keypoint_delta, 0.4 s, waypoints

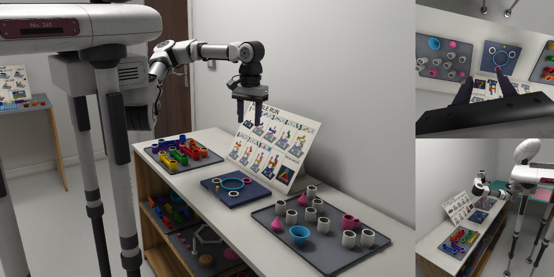R 132 346 1079, -1 100 0, -81 0 58, 52. Base. Camera 662, -1 35 94, 100 2 0

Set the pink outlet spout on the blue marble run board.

R580561454513499529488499470 B500500500
